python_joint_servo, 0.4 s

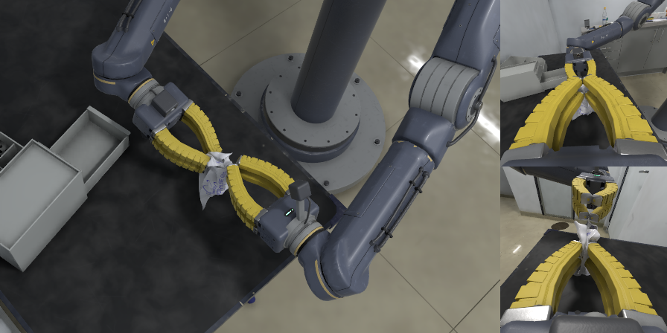R joints 45 -2 -30 40 124 -82 -71, 685 139 96, -2 98 -20, 100 2 0, 3. L joints 49 18 -14 34 149 -128 126, 688 192 154, -10 -99 -12, -99 10 0, 0. Camera 1103 449 1115, -40 -22 -89, -68 73 12
right.servo_j([0.784, -0.040, -0.531, 0.704, 2.162, -1.424, -1.237])
right.gripper.move(0.003)
left.servo_j([0.857, 0.317, -0.241, 0.591, 2.604, -2.240, 2.207])
left.gripper.move(0.000)

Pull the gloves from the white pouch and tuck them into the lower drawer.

right.servo_j([0.781, -0.033, -0.535, 0.732, 2.158, -1.419, -1.215])
right.gripper.move(0.000)
left.servo_j([0.862, 0.315, -0.240, 0.563, 2.603, -2.249, 2.190])
